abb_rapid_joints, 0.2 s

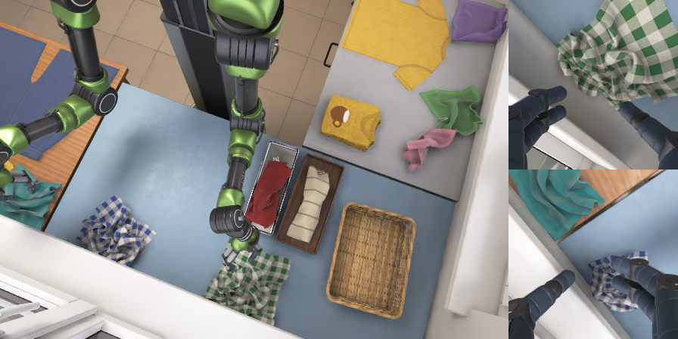R joints 10 16 116 -11 -88 -165, 580 -331 283, 9 0 -100, -88 47 -8, 39, tips 0 -29 146, 12 27 147, -12 27 147. L joints 12 -1 112 -30 -95 -52, 541 371 166, 64 10 -76, -58 72 -39, 57, tips 0 37 145, 12 -37 147, -12 -37 146. Torso joints 678. Base. Camera 485 386 1268, -22 -7 -97, -35 94 1
T_ROB_R: MoveAbsJ [10.4,16.2,115.6,-10.6,-88.0,-165.2], vmax, fine, tool0;
T_ROB_R: g_MoveTo 38.9;
T_ROB_R: Set_thumb [0.0,-28.6,145.8];
T_ROB_R: Set_index [11.5,27.3,147.0];
T_ROB_R: Set_middle [-11.5,27.4,146.9];
T_ROB_L: MoveAbsJ [12.1,-0.8,112.2,-30.4,-95.0,-52.2], vmax, fine, tool0;
T_ROB_L: g_MoveTo 56.7;
T_ROB_L: Set_thumb [0.0,37.2,145.3];
T_ROB_L: Set_index [11.5,-36.5,146.9];
T_ROB_L: Set_middle [-11.5,-36.7,146.5];
Set_torso [677.8];
Set_base [0.0,0.0,0.0];

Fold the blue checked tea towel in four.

T_ROB_R: g_MoveTo 39.1;
T_ROB_R: Set_index [11.5,26.7,146.9];
T_ROB_R: Set_middle [-11.5,26.8,146.8];
T_ROB_L: MoveAbsJ [6.9,-2.5,113.7,-23.8,-100.0,-37.9], vmax, fine, tool0;
T_ROB_L: g_MoveTo 55.5;
T_ROB_L: Set_thumb [0.0,36.9,145.2];
T_ROB_L: Set_index [11.5,-35.9,147.1];
T_ROB_L: Set_middle [-11.5,-35.7,146.6];
